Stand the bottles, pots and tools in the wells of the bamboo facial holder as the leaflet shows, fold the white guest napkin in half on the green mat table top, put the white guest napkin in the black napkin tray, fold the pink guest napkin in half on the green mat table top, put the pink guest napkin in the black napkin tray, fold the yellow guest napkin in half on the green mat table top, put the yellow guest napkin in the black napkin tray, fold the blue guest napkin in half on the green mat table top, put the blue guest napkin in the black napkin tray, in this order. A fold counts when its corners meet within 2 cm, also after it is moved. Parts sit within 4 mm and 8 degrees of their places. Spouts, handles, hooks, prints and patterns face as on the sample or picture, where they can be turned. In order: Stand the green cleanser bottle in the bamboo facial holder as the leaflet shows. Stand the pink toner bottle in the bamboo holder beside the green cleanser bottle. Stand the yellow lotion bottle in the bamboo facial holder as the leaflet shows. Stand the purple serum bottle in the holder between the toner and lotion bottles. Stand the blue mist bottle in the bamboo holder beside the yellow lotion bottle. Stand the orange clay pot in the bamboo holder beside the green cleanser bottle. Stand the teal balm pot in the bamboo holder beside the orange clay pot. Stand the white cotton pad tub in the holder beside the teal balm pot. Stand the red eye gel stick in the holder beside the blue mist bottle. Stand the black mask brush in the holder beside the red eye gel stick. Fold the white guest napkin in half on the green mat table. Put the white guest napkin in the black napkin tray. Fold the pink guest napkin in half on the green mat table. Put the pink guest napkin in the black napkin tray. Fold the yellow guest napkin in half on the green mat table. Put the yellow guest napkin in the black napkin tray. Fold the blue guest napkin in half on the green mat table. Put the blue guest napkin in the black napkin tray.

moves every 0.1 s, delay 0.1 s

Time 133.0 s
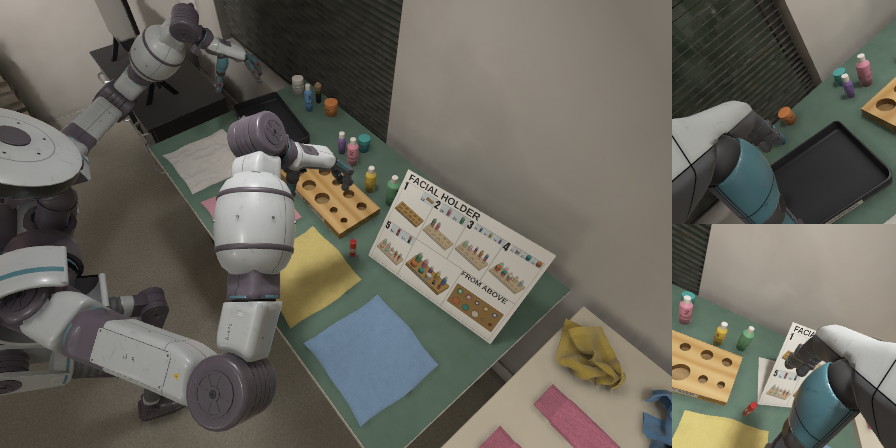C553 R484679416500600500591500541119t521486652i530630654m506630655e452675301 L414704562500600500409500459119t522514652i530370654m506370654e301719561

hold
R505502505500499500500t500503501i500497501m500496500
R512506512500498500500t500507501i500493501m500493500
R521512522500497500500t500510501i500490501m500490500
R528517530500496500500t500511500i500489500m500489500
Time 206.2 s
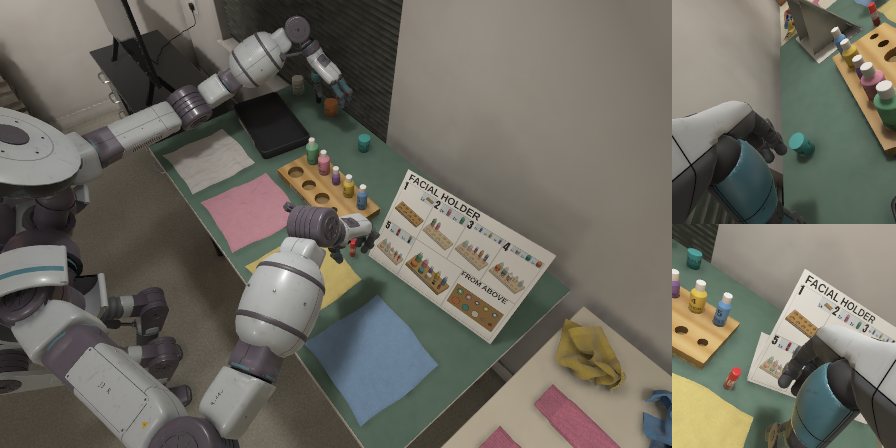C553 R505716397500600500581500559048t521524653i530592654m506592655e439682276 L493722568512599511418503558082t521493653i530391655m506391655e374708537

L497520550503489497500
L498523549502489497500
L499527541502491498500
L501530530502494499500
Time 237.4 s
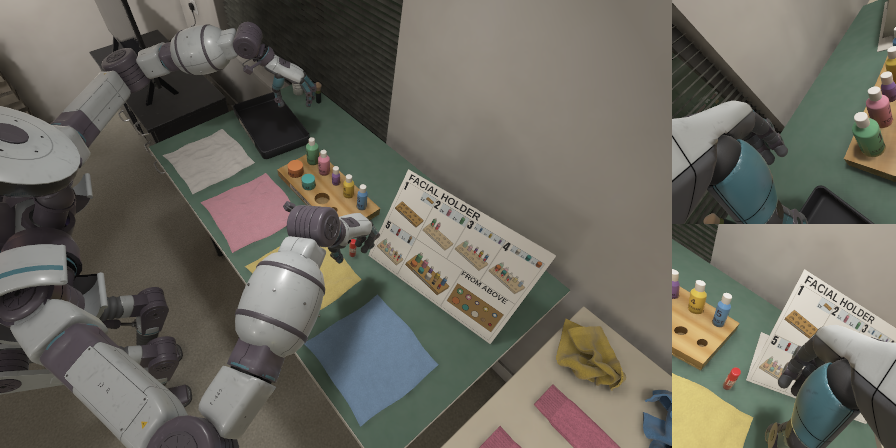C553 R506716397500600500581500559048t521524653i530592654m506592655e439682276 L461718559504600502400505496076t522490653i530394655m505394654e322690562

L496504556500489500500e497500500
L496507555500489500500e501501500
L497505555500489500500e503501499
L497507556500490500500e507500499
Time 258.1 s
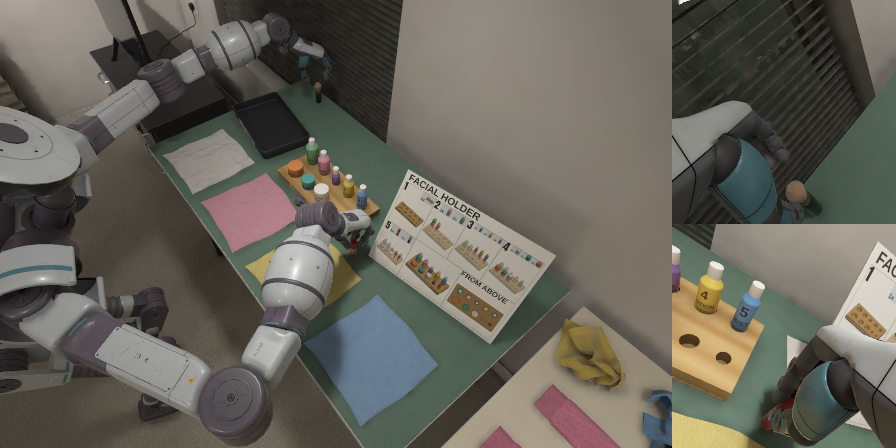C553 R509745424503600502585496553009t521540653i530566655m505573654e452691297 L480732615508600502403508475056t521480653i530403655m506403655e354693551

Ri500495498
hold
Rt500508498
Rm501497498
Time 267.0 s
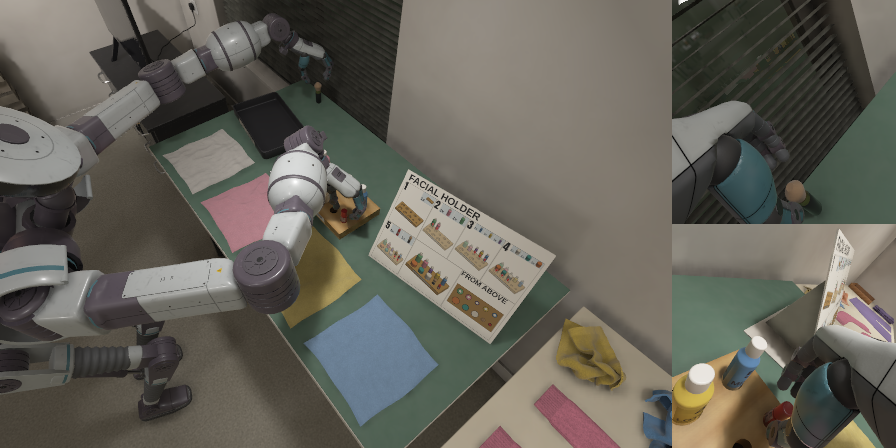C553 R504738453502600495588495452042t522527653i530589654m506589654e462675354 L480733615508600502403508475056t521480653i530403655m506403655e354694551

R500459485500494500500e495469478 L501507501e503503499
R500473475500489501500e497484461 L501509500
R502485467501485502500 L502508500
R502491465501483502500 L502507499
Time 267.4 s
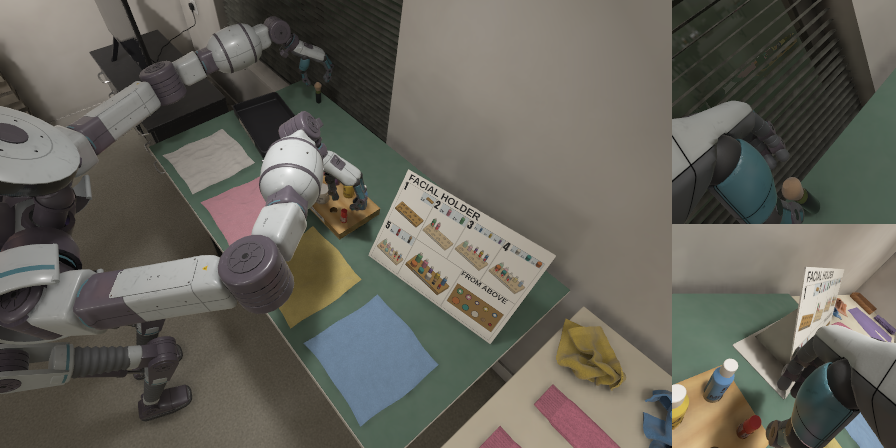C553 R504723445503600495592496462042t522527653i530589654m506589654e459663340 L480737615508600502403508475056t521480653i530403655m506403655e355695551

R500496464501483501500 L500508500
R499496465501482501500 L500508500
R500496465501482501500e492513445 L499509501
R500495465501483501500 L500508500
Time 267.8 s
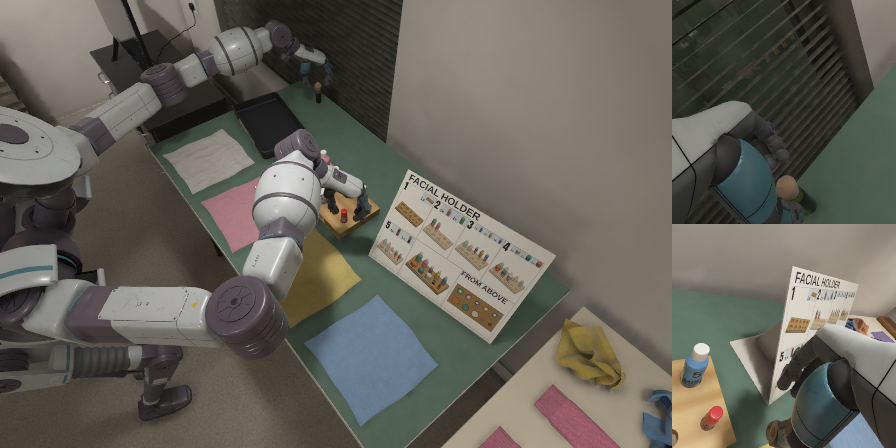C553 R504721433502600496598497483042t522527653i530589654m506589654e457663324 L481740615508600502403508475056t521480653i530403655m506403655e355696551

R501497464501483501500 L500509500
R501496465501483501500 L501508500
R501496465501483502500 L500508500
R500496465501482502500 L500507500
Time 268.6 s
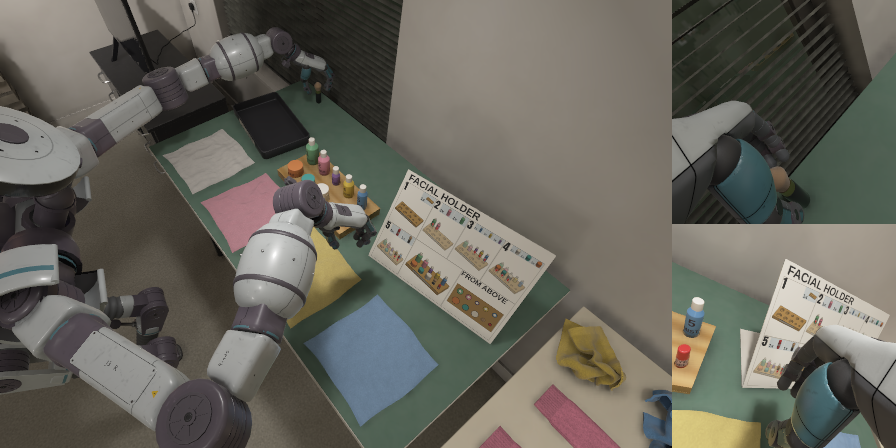C553 R504717402501600499594499535042t522527653i530589654m506589654e441674280 L481747615508600502403508475056t521480653i530403655m506403655e355700550

R501496468501484501500 L500507500
R501496471501486501500 L500506500
R501498477500489501500 L500505500
R500498484500492501500 L500505500
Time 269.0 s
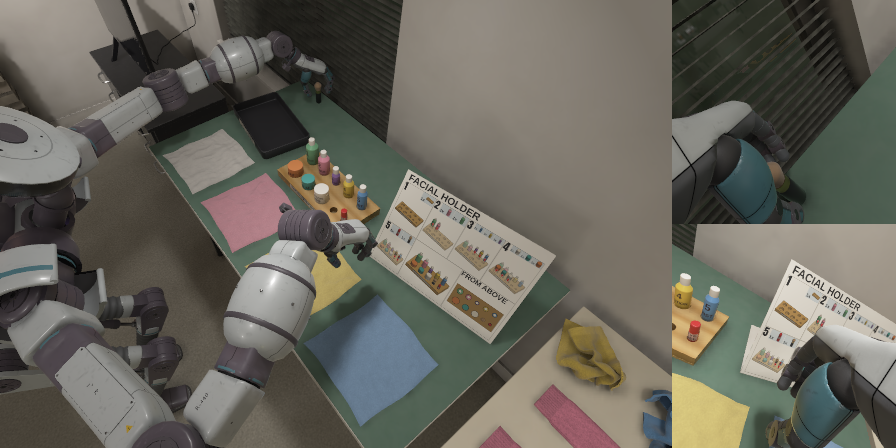C553 R504715391501600500585499552042t522527653i530589654m506589654e434676271 L480749615508600502403508475056t521480653i530403655m506403655e355701550

R500499492500495501500
hold
hold
hold
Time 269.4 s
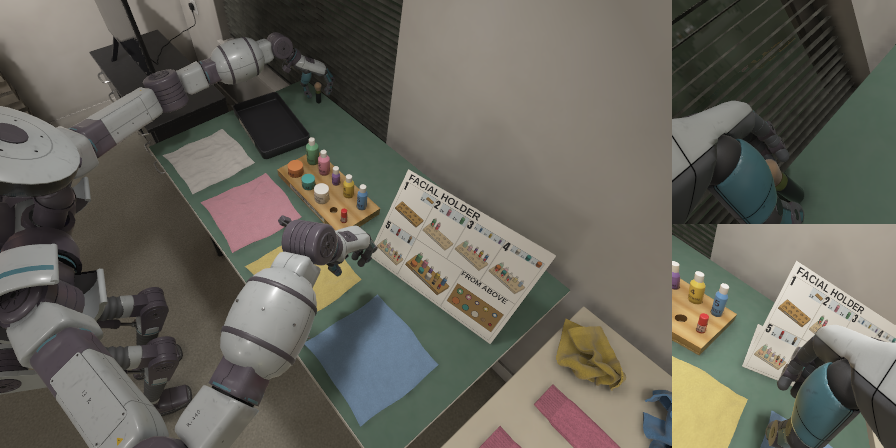C553 R504715386500600500580500559042t522527653i530589654m506589654e431678268 L481750615508600502403508475056t521480653i530403655m506403655e355702550

Lt500499500i500502500m500502500
Lt500496500i500505500m500506500
Li500505500
Lt500496500i500505500m500506500
Lt500496500i500505500m500506500
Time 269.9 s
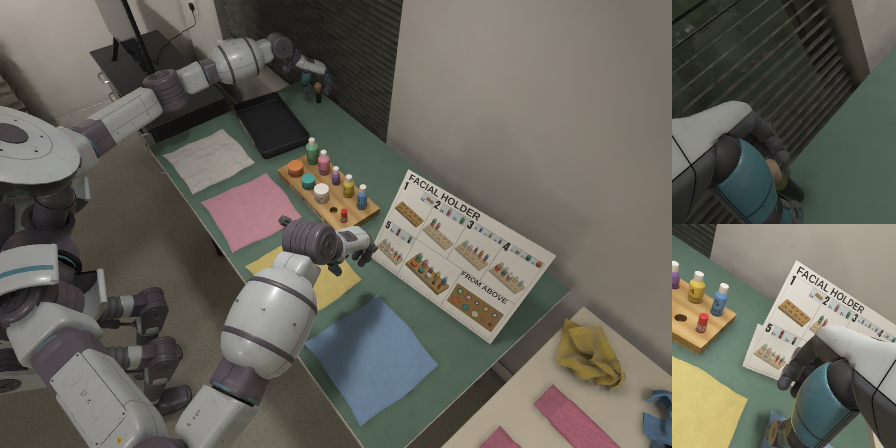C553 R504715386500600500581500559042t522527653i530589654m506589654e431677268 L481750615508600502403508475049t522477653i530407655m506408655e355702550

Li500505500m500506500
Lt500496500i500506500m500506500
Lt500496500i500506500m500506500
Lt500496500i500506500m500506500
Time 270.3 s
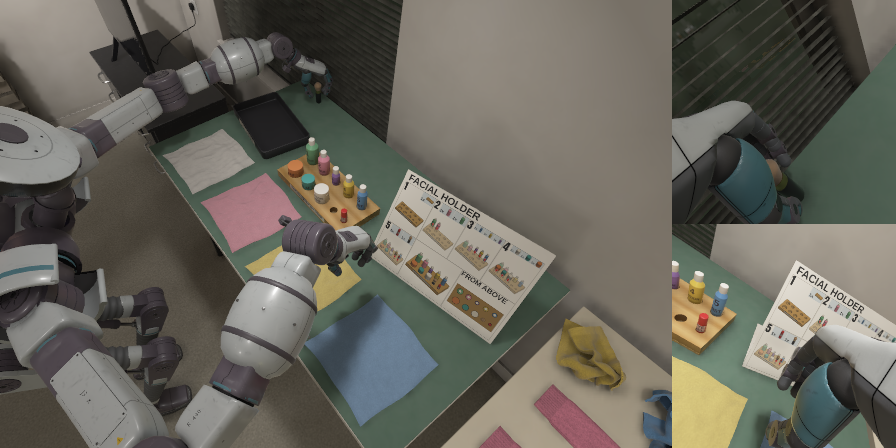C553 R504715386500600500581500559042t522527653i530589654m506589654e431677268 L481750615508600502403508475037t522473653i530414655m506416655e355702550

Lt500496500i500506500m500506500
Lt500496500i500506500m500506500
Lt499495500i500506500m500506500
Lt499495500i500506500m500506500
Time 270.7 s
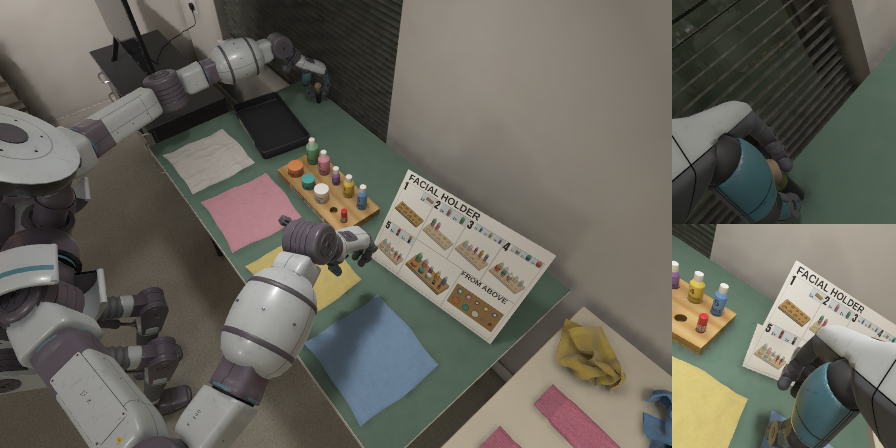C553 R504715386500600500581500559042t522527653i530589654m506589654e431677268 L481750615508600502403508475025t522468653i530422655m506423655e355702550

Lt500495500i500506500m500506500
Lt500498500i500506500m500506500
Lt500500499i500506500m500501499
Lt500497499i500502499m500502498
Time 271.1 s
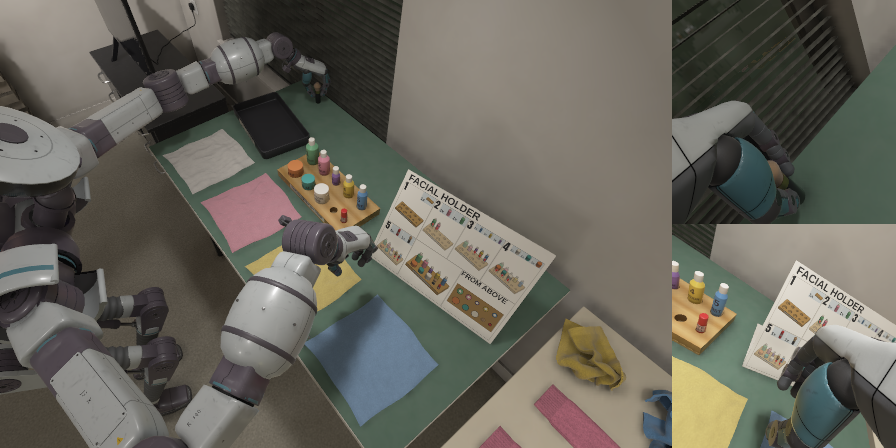C553 R504715386500600500581500559042t522527653i530589654m506589654e431677268 L481750615508600502403509475017t521466654i530428655m506428656e355702550

Lt500492498i500502498m500503498
Lt501488498i500504498m500504499
hold
hold
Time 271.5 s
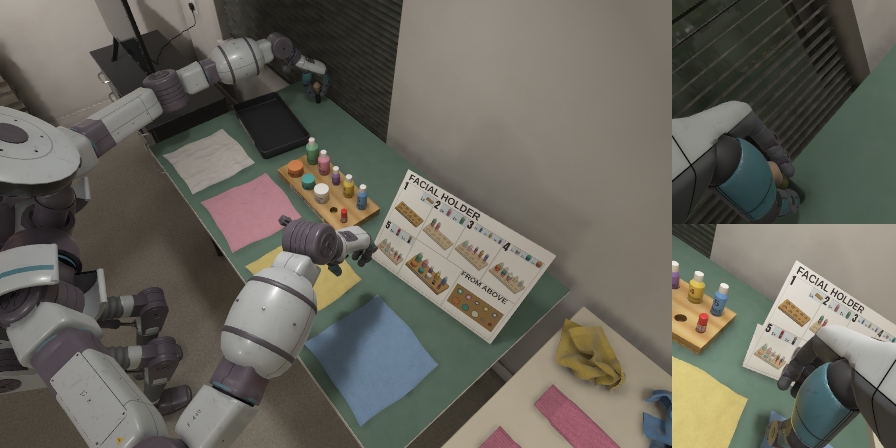C553 R504715386500600500581500559042t522527653i530589654m506589654e431677268 L481750615508600502403508475015t522464653i530429654m506428655e355702550

Lt500492498m500505498
hold
hold
L500488500
L500475500
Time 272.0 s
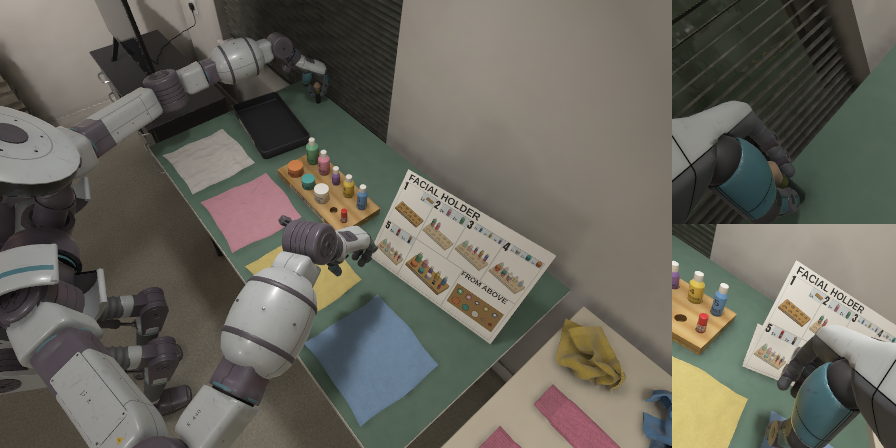C553 R504715386500600500581500559042t522527653i530589654m506589654e431677268 L481750615508600502403508475015t522464653i530429655m506428655e355702550

L500458500500501499500
L498452497
L494457483500500500500e480484510
L488470467e461490517
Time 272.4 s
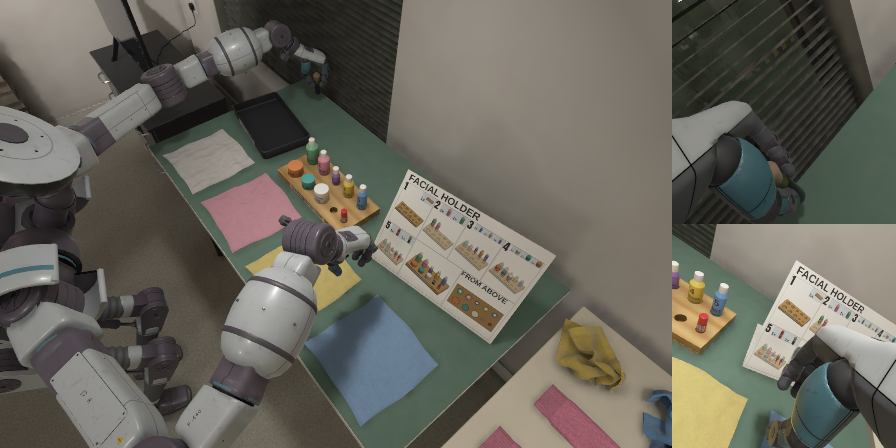C553 R504715386500600500581500559042t522527653i530589654m506589654e431677268 L480736615509600502403509476015t522464653i530429655m505429655e354696551

L484485455e453497519
L481492451t500489498i500506498
L481497448
L482497447t500488497i499507498m501505498
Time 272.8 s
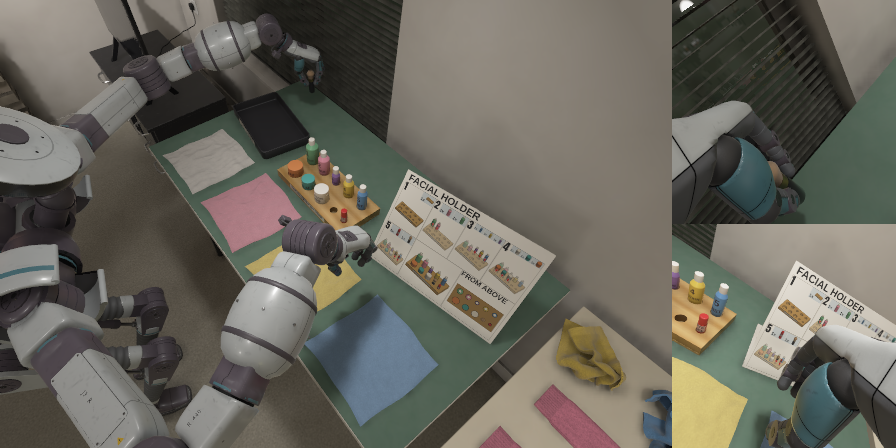C553 R504715387500600500581500559042t522527653i530589654m506589654e432678268 L474728599509600503403509476015t522464653i530429655m505429655e338694558

L482498447
L482498447i499506498e472496506
L482497448t501488497
L482496448
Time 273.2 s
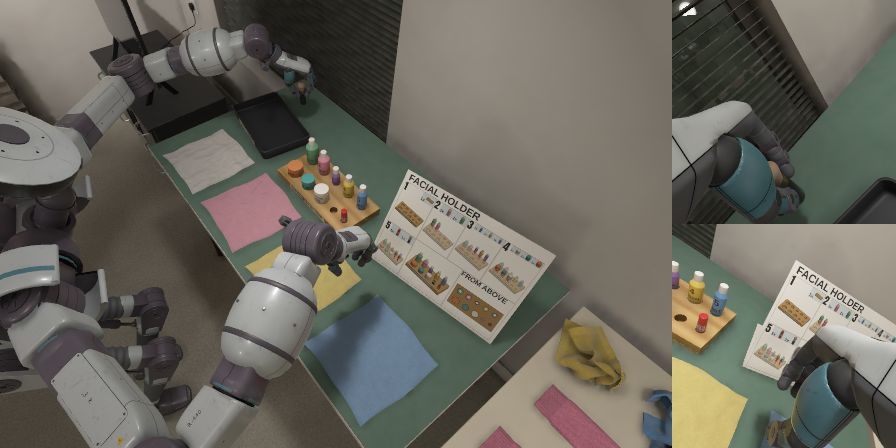C553 R504715386500600500581500559042t522527653i530589654m506589654e432678268 L466727575509600503403509476015t521464653i530430655m506428655e321693562

L482497447
L482498447
L483498447
L485498447e491497501
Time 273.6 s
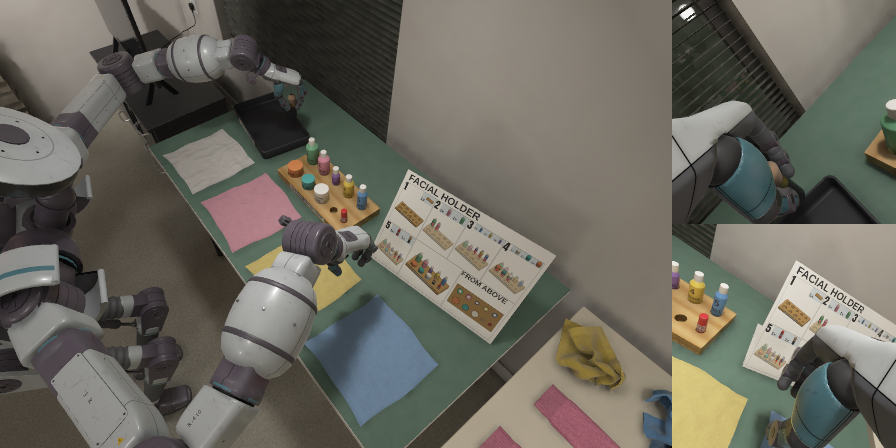C553 R504715386500600500581500559042t522527653i530589654m506589654e432678268 L458725554509600503403510476015t521464653i530430655m506428655e315693563

L489498446e499496500
L493498445e507497499
L498499445e515499498
L502498445e522499497
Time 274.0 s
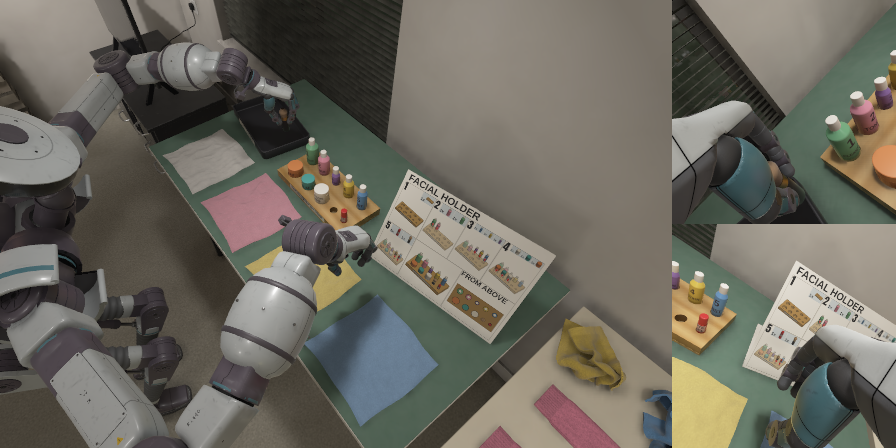C553 R504715386500600500581500559042t522527653i530589654m506589654e432678268 L453724532509600503403509476015t521464653i530430655m506428655e316692563

L507499446e527498496
L511499446e534499494
L517498448e539497492
L520500449e544498489
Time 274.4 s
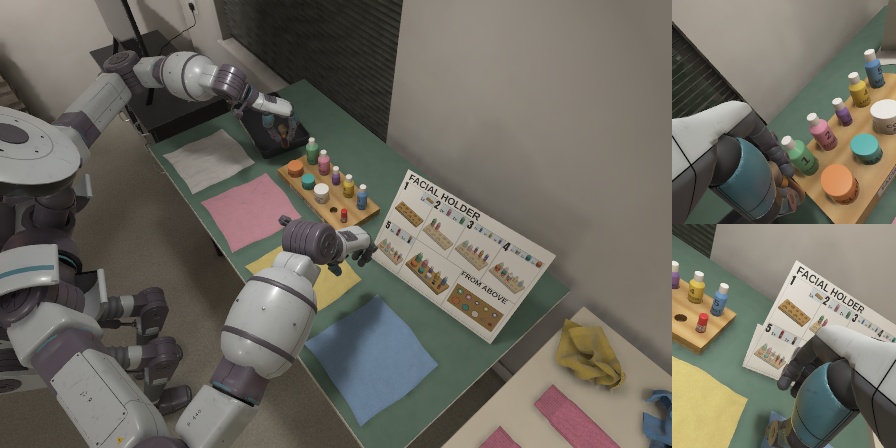C553 R504715387500600500581500559042t522527653i530589654m506589654e432678268 L455724513509600502403509476015t521464653i530430655m506428655e325692561

L523499450e547497486
L524500451t501490498i500505498m500505498e547497484
L526500452t501491498i500504498e546498483
L526500452e547498480
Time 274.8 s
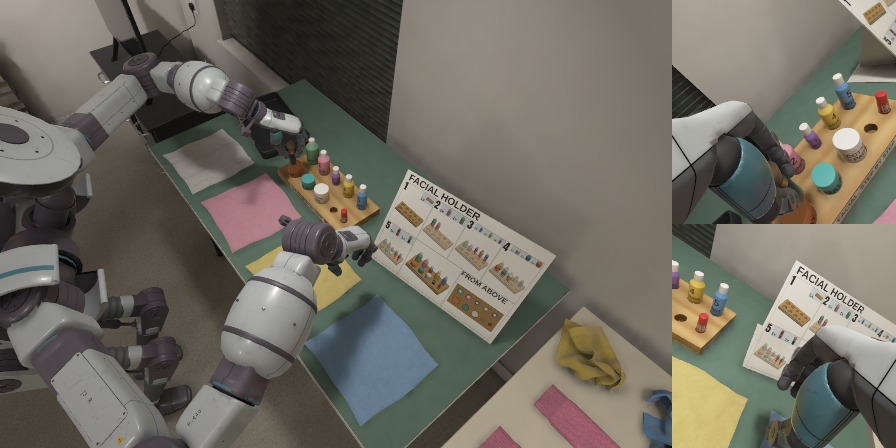C553 R504715386500600500581500559042t522527653i530589654m506589654e432678268 L464723493508600502403509476015t521464653i530430655m506428655e343691556

L526500451e548500477
L526500451m500504498e546498475
L529501454e545499473
L533503459e543499471
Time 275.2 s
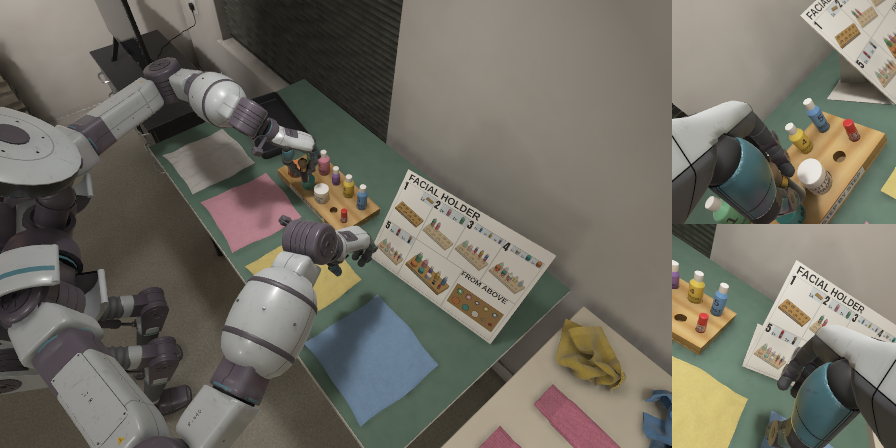C553 R504715386500600500581500559042t522527653i530589654m506589654e432678268 L474724473508600502403508476015t522464653i530429654m506428655e362690546

L540509471e539503472
L545514483t500490498i500505499e533505474
L537525494t500489497m501505498e522512482
L524531499t500488497i499506498e511516490
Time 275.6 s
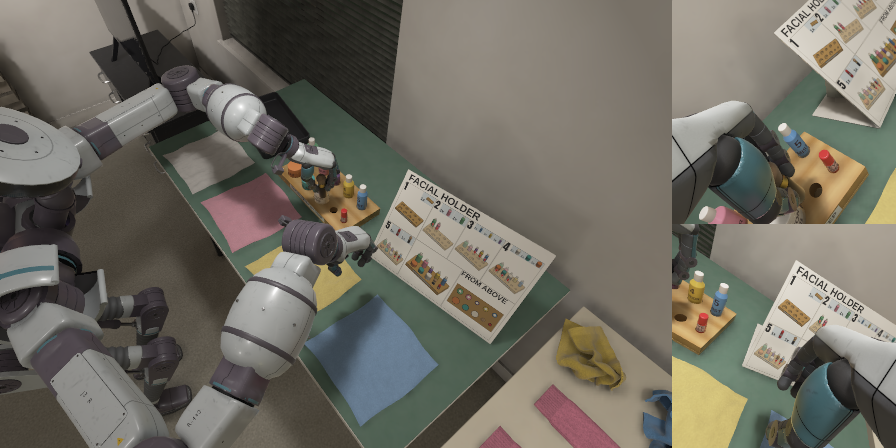C553 R504715386500600500581500559042t522527653i530589654m506589654e432678268 L489727460508600502403508476015t522464653i530429654m505428655e379691535

R499500500 L511532502i499507498e503517497
L503525502
L500513501
L499505500t500492498i500504498m500505498
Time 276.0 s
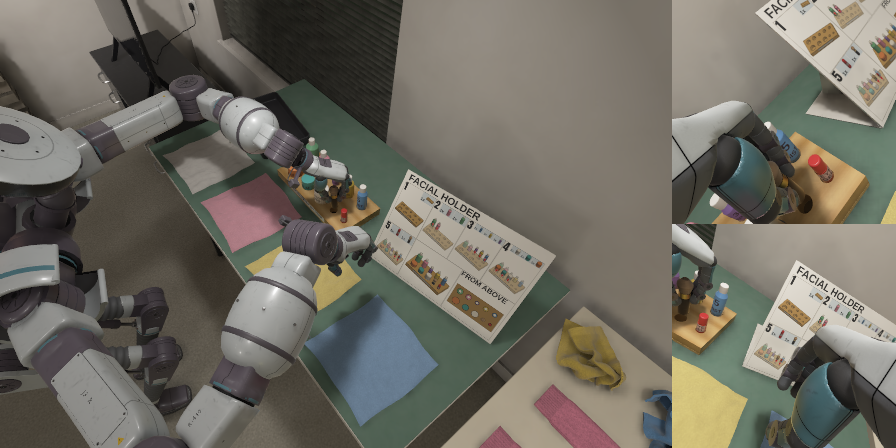C553 R504715386500600500581500559042t522527653i530589654m506589654e432678268 L496738459508600502403508476014t521464653i530429655m506428655e382696532

hold
hold
hold
L500502500500500501500
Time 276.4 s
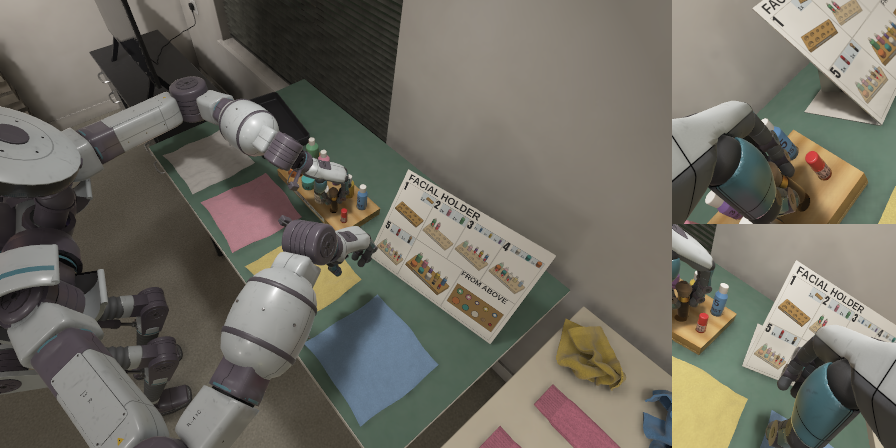C553 R504715386500600500581500559042t522527653i530589654m506589654e431678268 L496739459509600502403509476015t521464653i530429654m506428655e381697532

L499504500500500502500
L499506500
L499506500500500501500
L500504500500500501500
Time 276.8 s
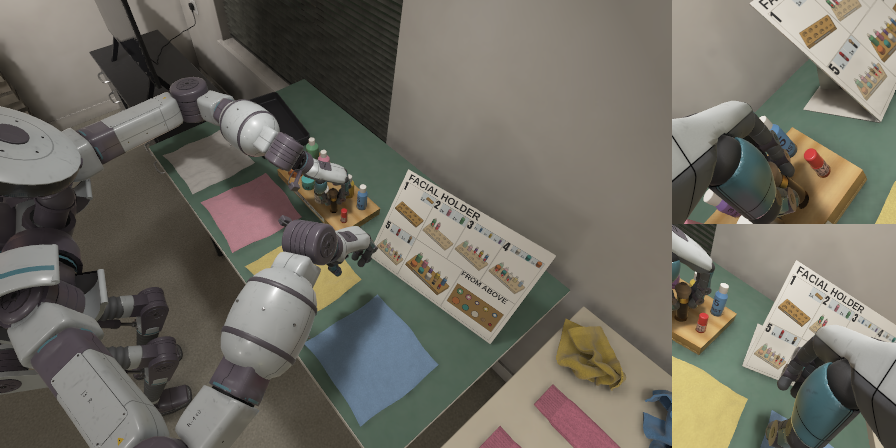C553 R504715386500600500581500559042t522527653i530589654m506589654e431678268 L495741459507600502403507476015t521464653i530429654m506428655e382698532

hold
L500501500
hold
L500502500
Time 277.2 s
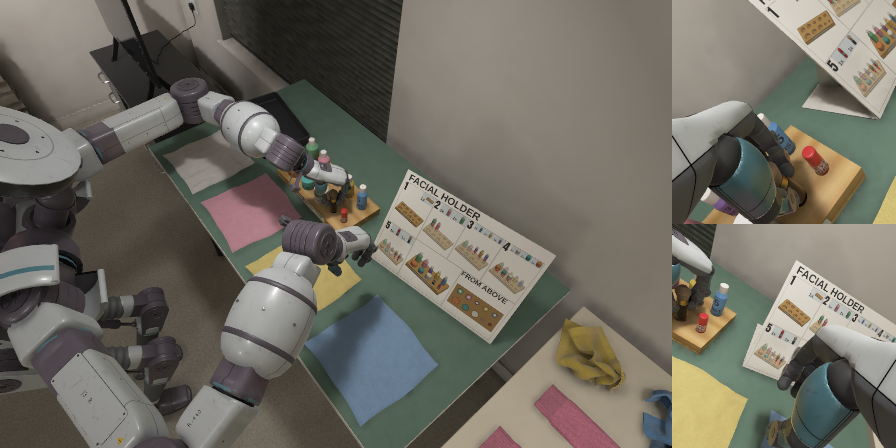C553 R504715386500600500581500559042t522527653i530589654m506589654e431678268 L495742459506600502403506476015t521464653i530429654m506428655e382698531

L500502500
L500503500
L500503500
L500504500
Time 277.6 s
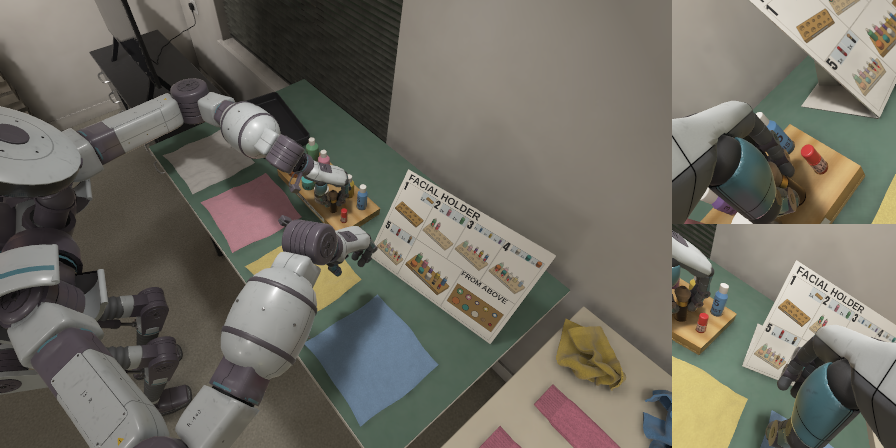C553 R504715386500600500581500559042t522527653i530589654m506589654e431678268 L495743459506600502403506476015t521464653i530429654m506428655e382699531

L500505500
L500506500
L500506500
L500506500
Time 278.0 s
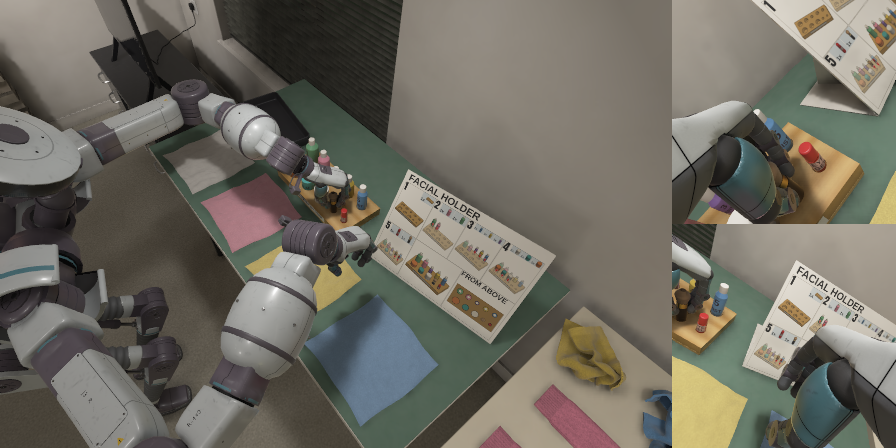C553 R504715386500600500581500559042t522527653i530589654m506589654e431678268 L495745459506600502403506476015t521464653i530429654m506428655e382700531

L500506500
L500505500
L500504500
L500503500
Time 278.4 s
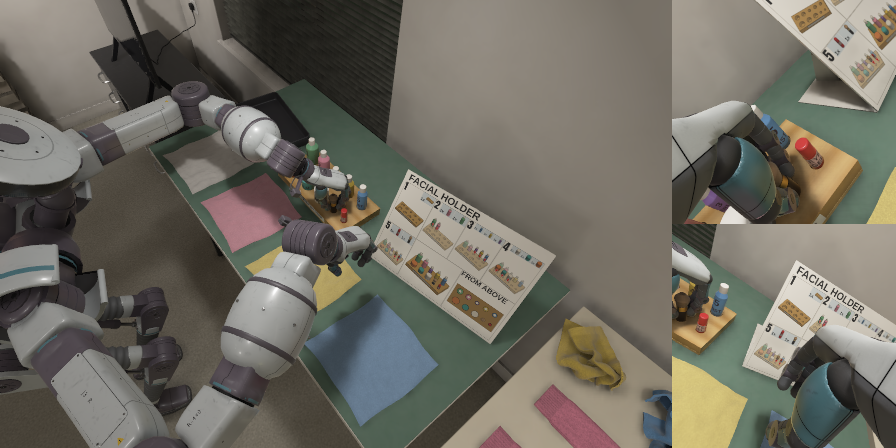C553 R504715386500600500581500559042t522527653i530589654m506589654e431678268 L495747459506600502403506476015t521464653i530429654m506428655e382702531

L500503500
L500503500e500498500
L500503500
L500503500
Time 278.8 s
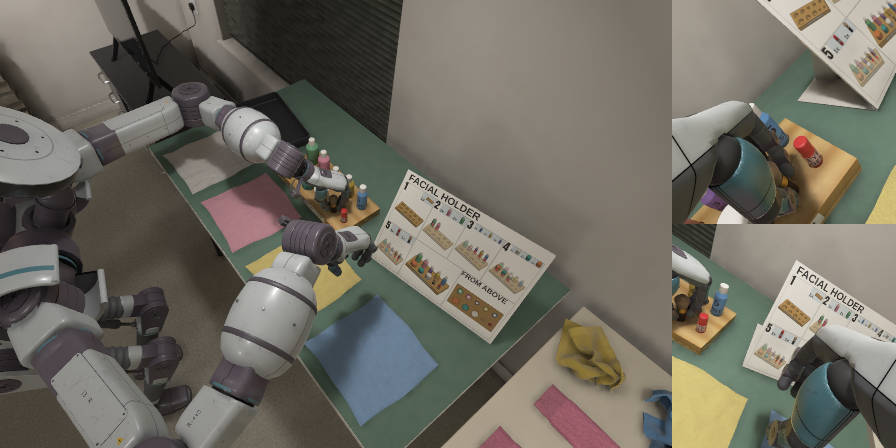C553 R504715386500600500581500559042t522527653i530589654m506589654e431678268 L495748459506600502403507476015t521464653i530429654m506428655e382702531

Lt500490497i500505498
L500500500t500489497i500506498
Lt500488497m501506498
hold
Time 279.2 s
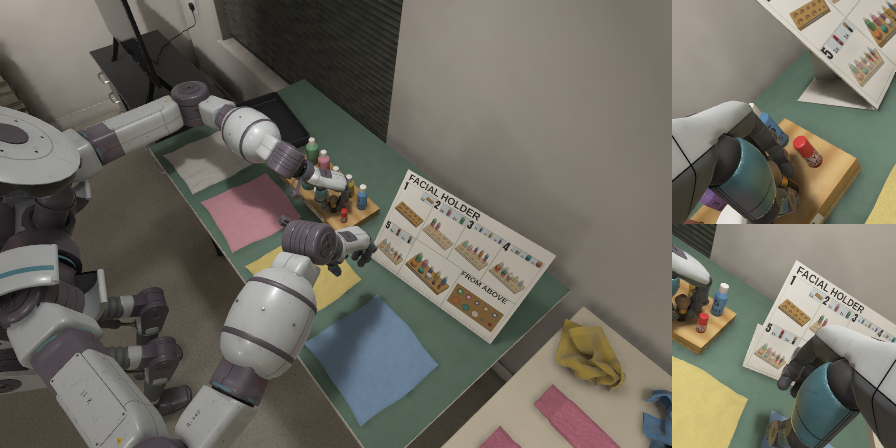C553 R504715386500600500581500559042t522527653i530589654m506589654e431678268 L495748459506600502403507476014t521464653i530429654m506428655e382701531

hold
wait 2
Lt500492498i499504499m500504498
Lt500498500i500501500m500501500
Lt500501500i500499500m500499500
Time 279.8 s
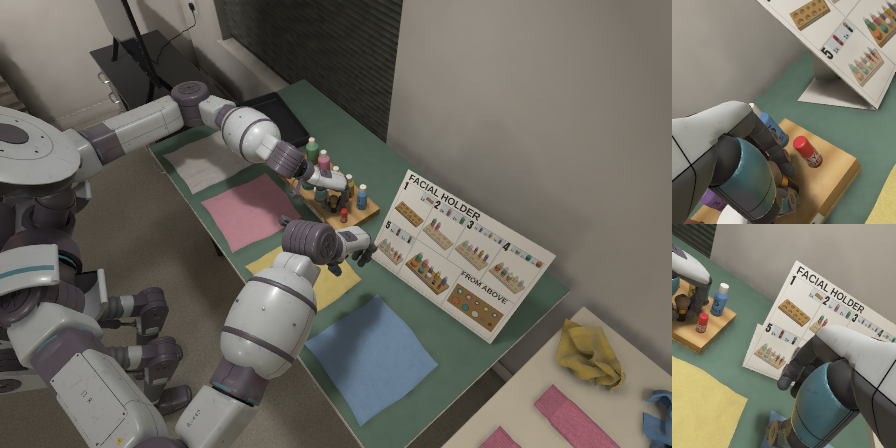C553 R504715386500600500581500559042t522527653i530589654m506589654e431678268 L495748459506600502403506476015t521464653i530429654m506428655e382701531

hold
Lt500501500i500499500m500499500
Li500499500m500499500
Lt500503500i500496500m500496500
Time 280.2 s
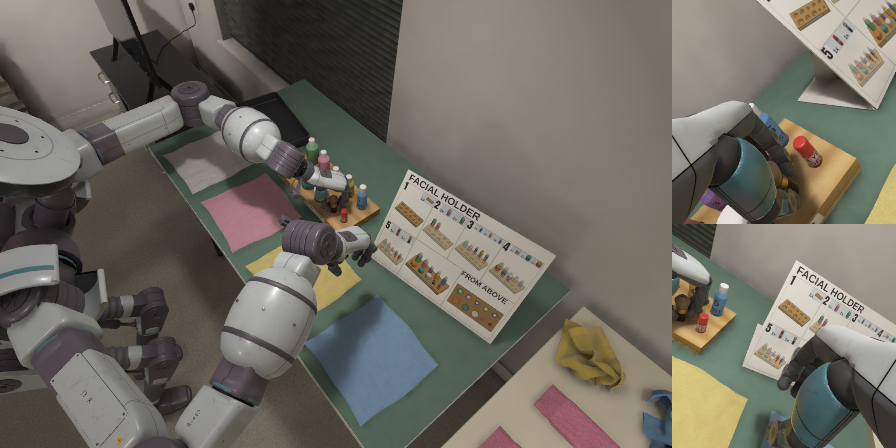C553 R504715386500600500581500559042t522527653i530589654m506589654e431678268 L495748459506600502403506476018t521466653i530428654m506427655e382701531

Lt500507500i500489500m500490499
Lt500510500i500486500m500486499
Lt500509500i500487500m500487499
Lt500504500m500493500
